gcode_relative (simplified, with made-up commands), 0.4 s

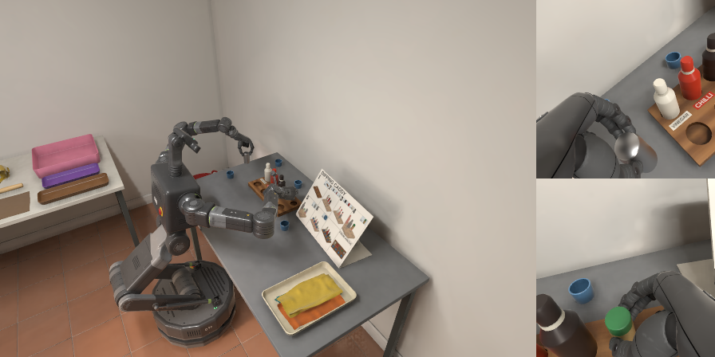R 626 -133 70, 31 65 -69, 90 -43 0, 25, tips 15 27 124, 23 67 125, 6 68 125, -10 43 56, -22 42 50. L 537 197 187, -3 -17 -98, -98 21 -1, 28, tips 15 -25 124, 24 -67 125, 6 -67 125, -10 -43 56, -22 -42 51. Base. Camera -231 -1437 1281, 40 71 -58, 86 -50 -2

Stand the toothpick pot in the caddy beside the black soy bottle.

T1 G91 G1 X0.3 Y-0.8 Z-6.2 A0.0 B0.0 C0.0 S10.7
T1 M100 (thumb) -2.2 0.1 -0.5
T2 G91 G1 X0.0 Y0.0 Z0.0 A0.0 B0.0 C0.0 S12.9
